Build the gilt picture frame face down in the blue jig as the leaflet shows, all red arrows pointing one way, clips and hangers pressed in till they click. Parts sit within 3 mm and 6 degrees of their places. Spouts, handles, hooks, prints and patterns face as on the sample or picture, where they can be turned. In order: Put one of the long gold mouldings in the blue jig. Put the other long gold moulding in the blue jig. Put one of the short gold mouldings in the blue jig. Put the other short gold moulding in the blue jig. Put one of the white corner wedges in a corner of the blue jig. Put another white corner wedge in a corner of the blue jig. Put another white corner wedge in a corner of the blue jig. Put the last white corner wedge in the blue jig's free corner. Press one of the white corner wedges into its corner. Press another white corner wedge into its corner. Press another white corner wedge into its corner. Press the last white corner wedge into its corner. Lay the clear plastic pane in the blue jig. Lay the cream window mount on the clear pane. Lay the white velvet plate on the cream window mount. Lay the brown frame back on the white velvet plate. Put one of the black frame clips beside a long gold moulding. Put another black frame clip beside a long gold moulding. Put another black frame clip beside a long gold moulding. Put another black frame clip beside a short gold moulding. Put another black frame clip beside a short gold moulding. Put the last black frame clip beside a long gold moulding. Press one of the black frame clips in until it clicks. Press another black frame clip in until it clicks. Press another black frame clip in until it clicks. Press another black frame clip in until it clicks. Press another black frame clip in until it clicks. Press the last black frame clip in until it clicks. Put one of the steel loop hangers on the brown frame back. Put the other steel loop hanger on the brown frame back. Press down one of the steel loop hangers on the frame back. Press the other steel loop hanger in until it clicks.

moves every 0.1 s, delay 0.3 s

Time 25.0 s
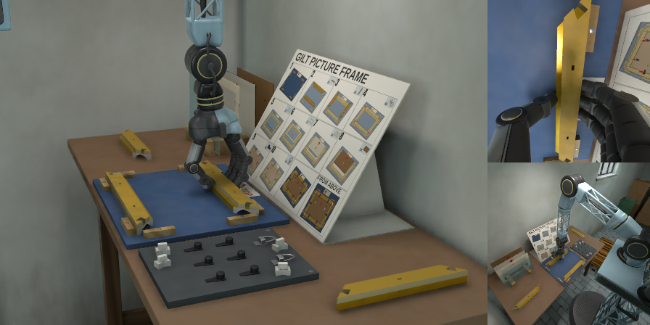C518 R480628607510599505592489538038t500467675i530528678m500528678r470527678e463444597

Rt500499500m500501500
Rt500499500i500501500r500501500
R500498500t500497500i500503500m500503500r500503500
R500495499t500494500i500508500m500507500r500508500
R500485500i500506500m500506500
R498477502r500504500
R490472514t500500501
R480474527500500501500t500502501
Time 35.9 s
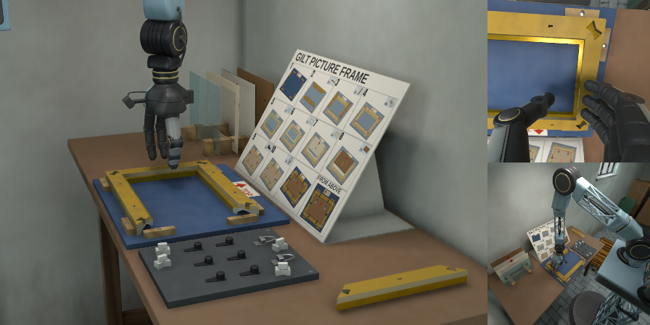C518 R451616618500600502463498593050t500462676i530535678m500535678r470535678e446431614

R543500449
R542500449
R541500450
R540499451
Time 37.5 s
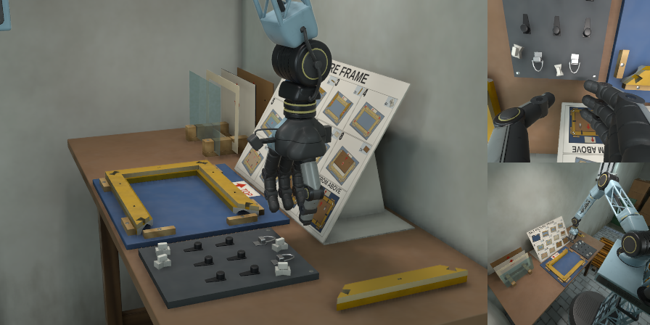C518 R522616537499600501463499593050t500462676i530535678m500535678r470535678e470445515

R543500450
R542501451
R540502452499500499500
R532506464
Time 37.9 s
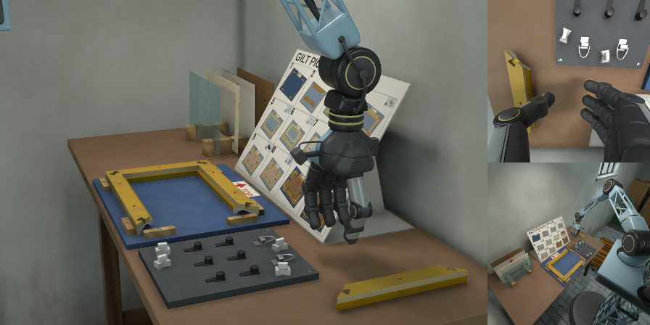C518 R540616516499600501463499593050t500462676i530535678m500535678r470535678e469457500

R520511477
R509510491
R503504497
hold
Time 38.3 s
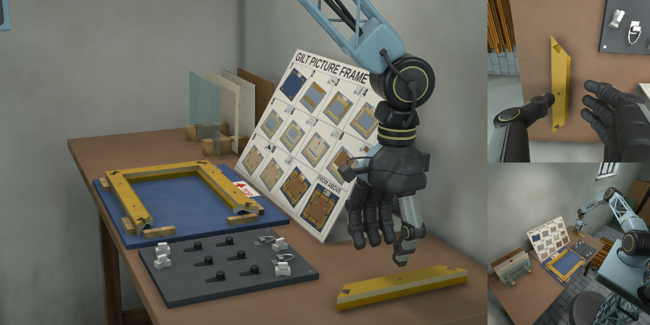C518 R556618497499600501463499593050t500462676i530535678m500535678r470535678e469472494

hold
R500500501
hold
R500500501
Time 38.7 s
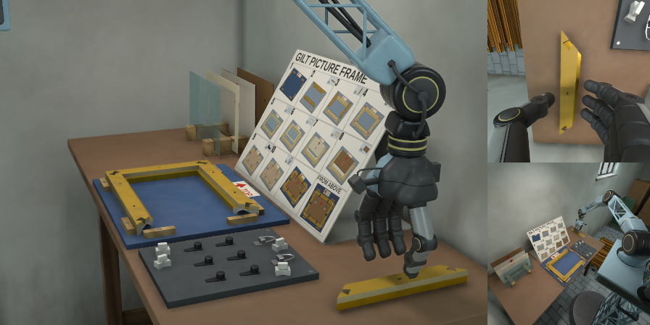C518 R558620495500600500463500593050t500462676i530535678m500535678r470535678e469476494

R499500502
hold
hold
R500500500
hold
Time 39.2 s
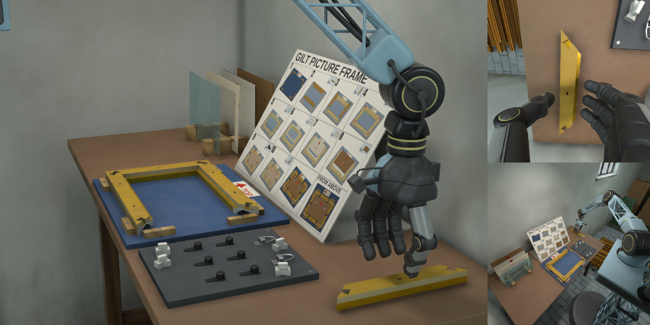C518 R558620495500600500463500593050t500462676i530535678m500535678r470535678e469476494

R501503500
R502510501
R503518501500499501500
R503523501
R501523501
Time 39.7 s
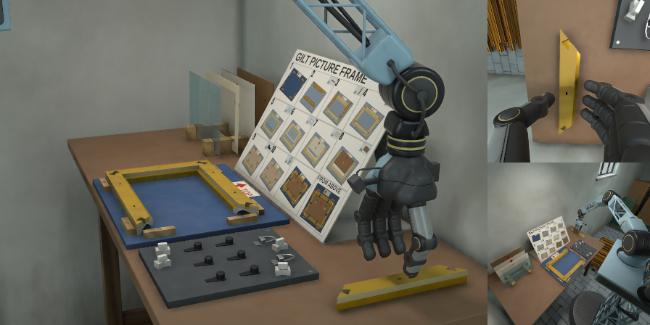C518 R558620495500600500463500593050t500462676i530535678m500535678r470535678e470476494

R500519501
R500513500
hold
R500502500
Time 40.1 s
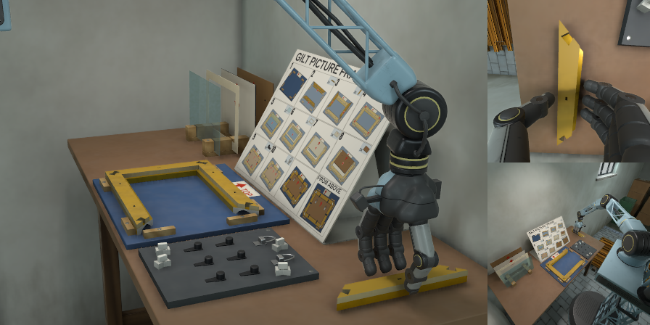C518 R559629496499600500462499592050t500462676i530535678m500535678r470535678e471485496

hold
hold
Rt500503500i500497500m500497500r500497500
Rt500505500i500494500m500495500r500495500
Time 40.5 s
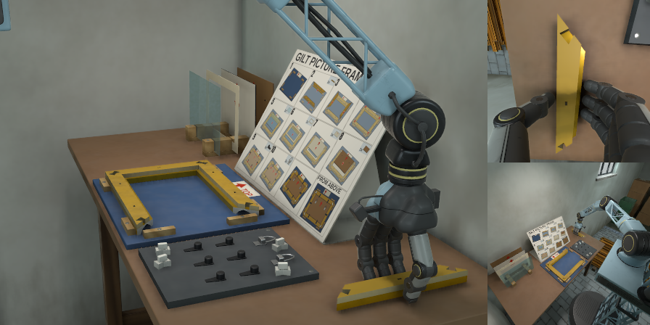C518 R559632496499600500462499592050t500462676i530536678m500535678r470535678e471488496

Rt500505500m500495500
Rt500505500i500494500m500495500r500495500
Rt500505500i500494500m500495500r500495500
Rt500506500i500494500m500495500r500495500
Rt500501500i500499500m500499500r500499500
Rt500508498i500496499m500497499r500497499
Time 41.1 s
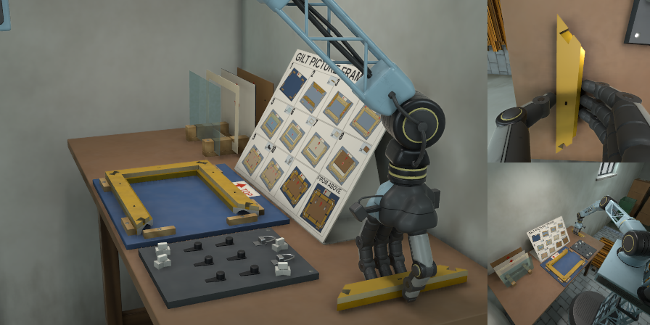C518 R559632496499600500462500592041t500466676i530530678m500530678r470531678e471488496

Rt500517494i500492497m500492497r500493497
Rt500524491i500488496m500488496r500489496
R499497500t500523492r500489497
R498486500i500488497
R493474502m500488497
R479466508r500488497
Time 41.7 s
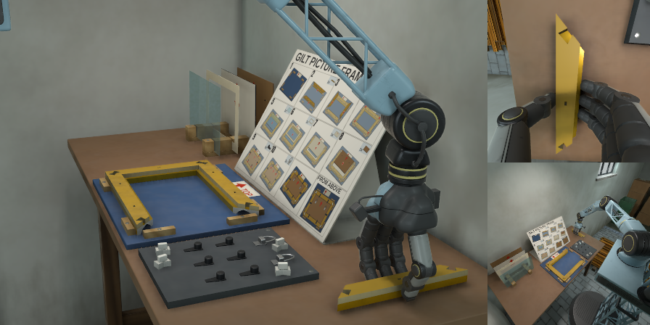C518 R559632496499600500462500592036t500468676i530528678m500528678r470528678e471488496

R463467514
R450479520
R442492526e490454499
R438500530e492460505
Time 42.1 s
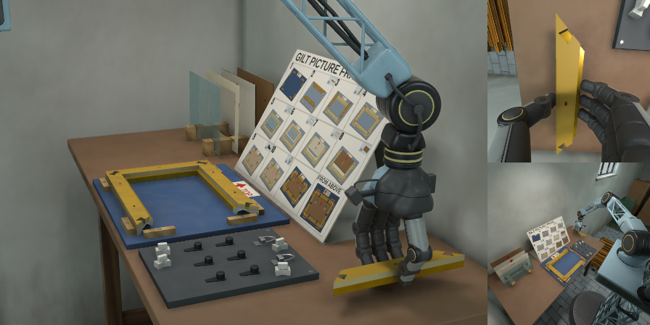C518 R556624497500600500462500592036t500469675i530528678m500528678r470528678e470477495

R439500532e495463513
R441499534e499466522
R442499536e501470528
R444500538e504473536
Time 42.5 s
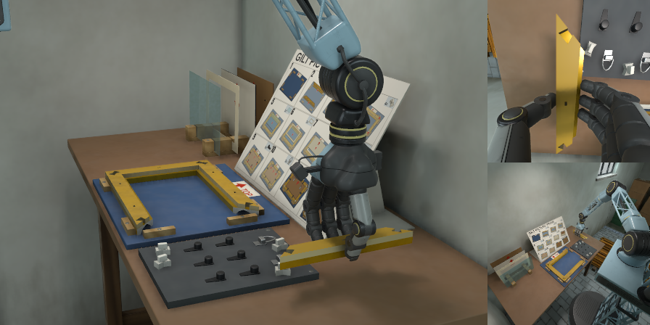C518 R533619506500600500462500592036t500469675i530528678m500528678r470528678e466455495

R445500540e506477543
R449500542e507480550
R452500543e507485555
R456501542e506488555
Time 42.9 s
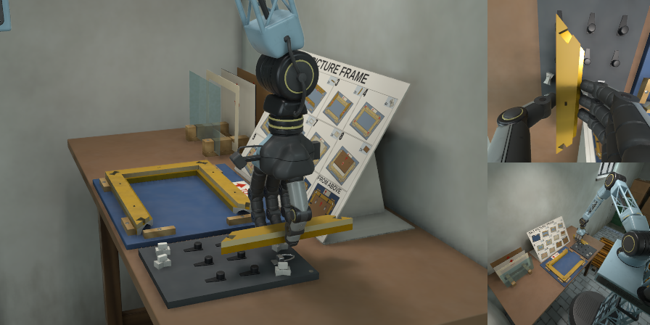C518 R509618520500600500462500592036t500469675i530528678m500528678r470528678e466442507

R460500540e505492558
R463501540e504496561
R465501541501500501500e501497562
R468503539e499501556
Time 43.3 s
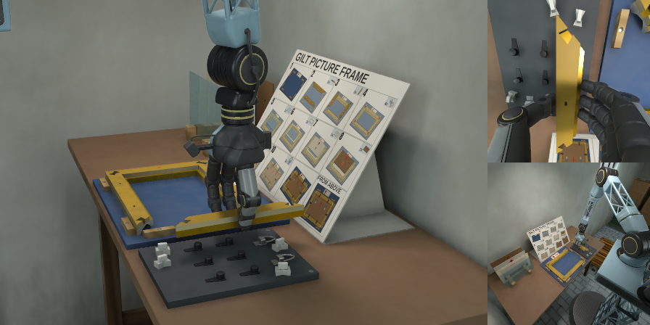C518 R489618537500600500462500593036t500469675i530528678m500528678r470528678e469435530

R476506529e500506542
R484509518e501509528
R493507508e502507513
R498503503e501503503
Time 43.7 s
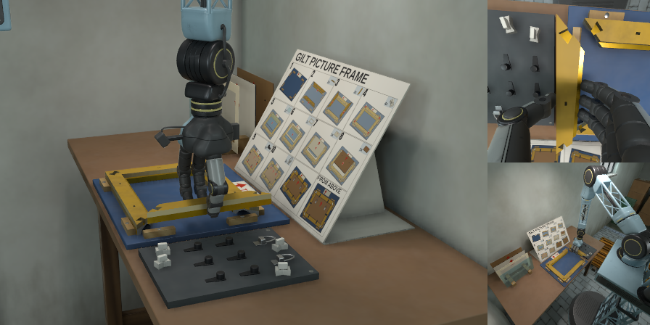C518 R475619553499600501462499593036t500469675i530528678m500528678r470528678e469434555

Re500499498
hold
hold
R499505500500501500500
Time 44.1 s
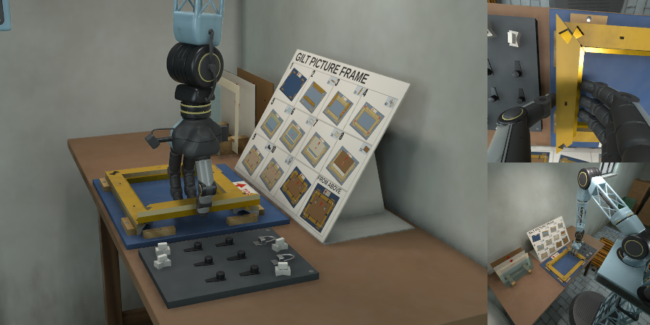C518 R470621558499600501462499593036t500469675i530528678m500528678r470528678e470436563

R499509500
R498509502500501501500
R499506504
R498507503
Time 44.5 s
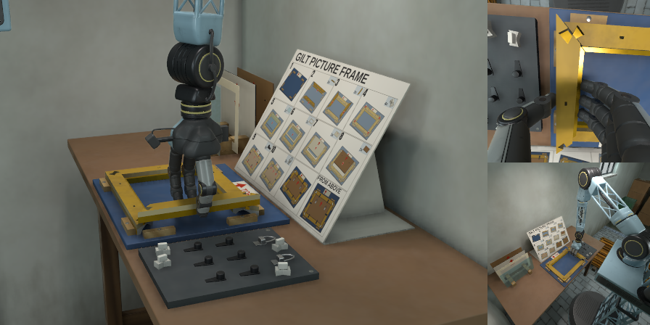C518 R470622558499600501463499593036t500469675i530528678m500528678r470528678e470437563

R499508502
R499509501
R500508500
R500506500
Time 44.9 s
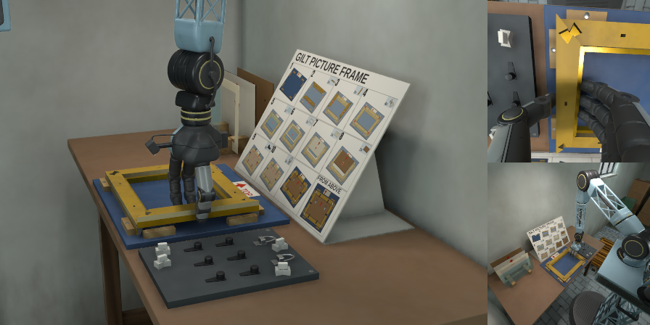C518 R470625559498600501463498593036t500469675i530528678m500528678r470528678e471440564

R500502500500500499500
hold
R500500500
hold
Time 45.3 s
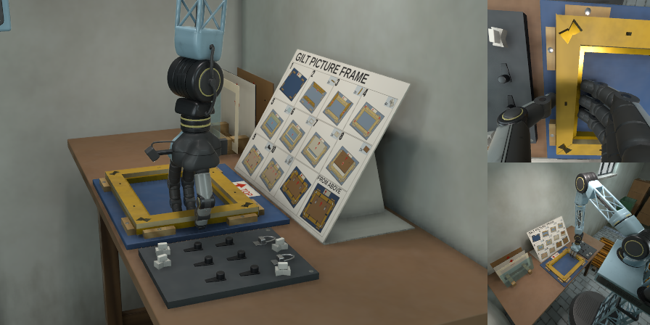C518 R470629559498600501463498593036t500469675i530528678m500528678r470528678e472444566

hold
hold
hold
R500500499
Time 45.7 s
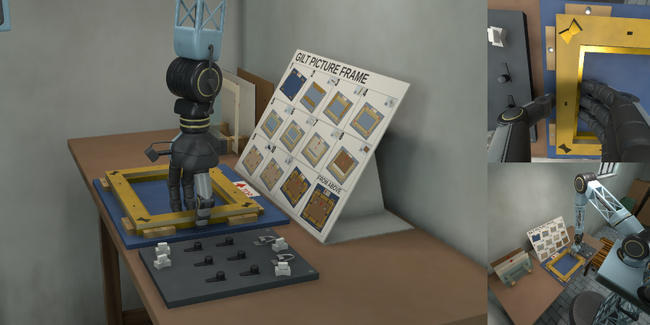C518 R470629559499600501463499593036t500469675i530528678m500528678r470528678e472444567

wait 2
R500500499t500511497i500493498m500494498r500494498
R500499498t500499500i500499500m500499500r500499500
Ri500501500m500501500r500501500
R500500498
Rt500499500i500501500m500501500r500501500
hold
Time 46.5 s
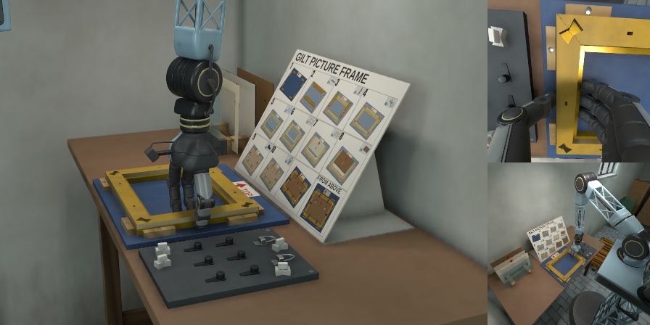C518 R470628559499600501463499593039t500468676i530529678m500530678r470530678e472444567

R500498499t500495500i500504500m500504500r500504500
R500494499t500491500i500510499m500509499r500509499
R500483500t500491500i500511499m500511499r500510499
R500472500t500494500i500506500m500506500r500506500
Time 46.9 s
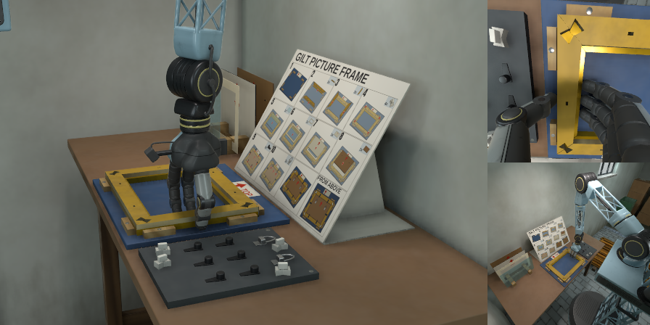C518 R470629559499600501463499593042t500467676i530531679m500532678r470532678e472444566

R499466500
R500469500
R500481500
Rr500499500
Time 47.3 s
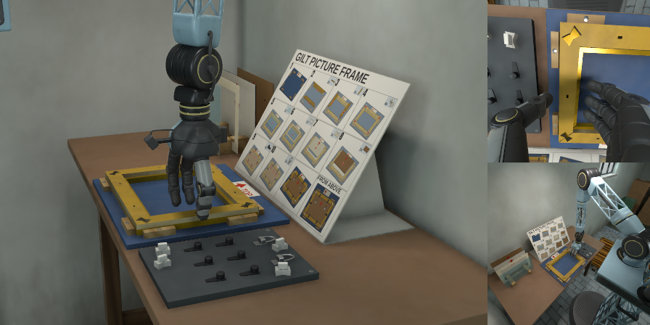C518 R470620558499600501463499593060t500458676i530541678m500541678r470541678e470437564

hold
R499500500
Rr500501500
Rt500492503i500512502m500507502r500511502
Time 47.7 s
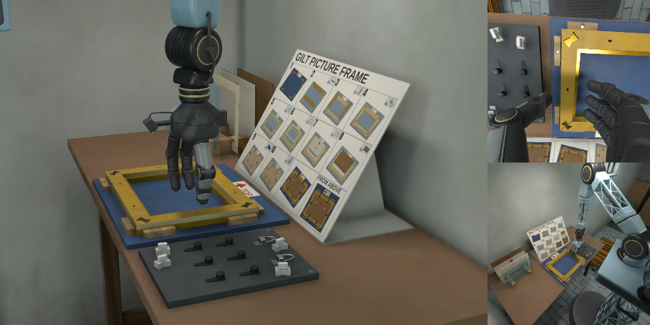C518 R470614559499600501463499593060t500458676i530541678m500541678r470541678e466429561

Rt500476505i500535501m500523504r500536502
Rt500461503i500563490m500533502r500563491
Rt500459498i500562483m500540498r500565480
R500500500t500473496m500528496r500544480
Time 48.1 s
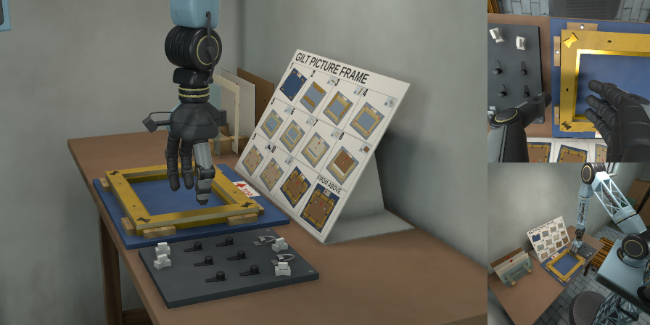C518 R470614559499600501463499593068t500453677i530548680m500545680r470548680e466429561

Rt500487497i500521487r500523485
Rt500491497i500509492
Rt500495498r500505496
R500499499500501500500t500499499i500506495m500499500
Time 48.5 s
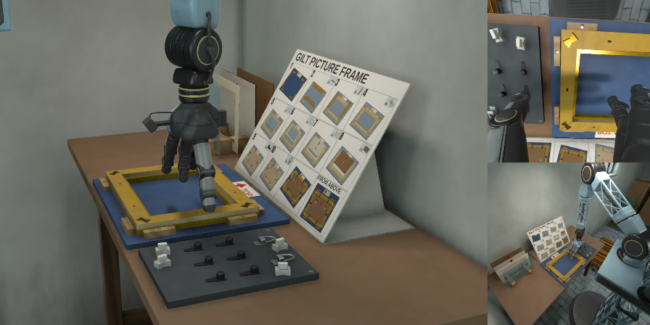C518 R470614559499600501463499593151t500413678i530616665m500588679r470618663e466429561

R500495498500504500500t500505500m500495500
R499491495500510500500t500508500m500492500
R497493489500519500500t500510499m500491499
R495497484500528500500t500510499m500490499
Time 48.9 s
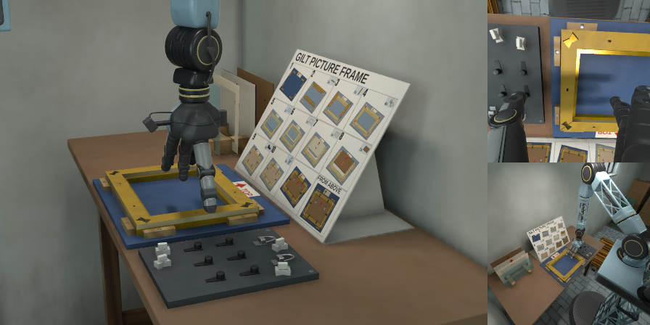C518 R470613558499600501464499593152t500409676i530620661m500589678r470625657e466429561

R495501481500534500500t500509499m500490499
R495503480499536500500t500507500m500490500
R494504479499536500500t500506500m500490500
R494504479500537500500t500506500m500489501
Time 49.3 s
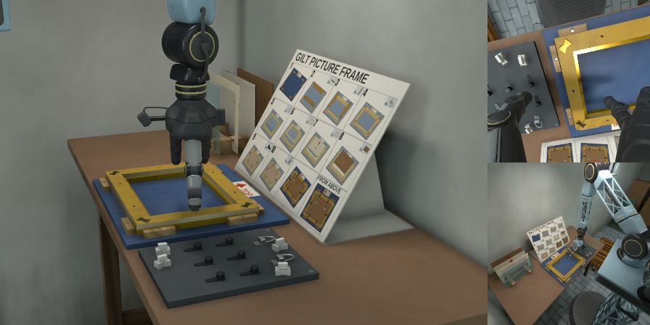C518 R468611554499600501494499600132t500421676i530624658m500576678r470625657e465426556

R495504479500537500500t500507499m500489500
R495504479500537500500t500508500m500489500
R494504480500537500500t500508500m500489500
R494504480500537500500t500509500m500489500
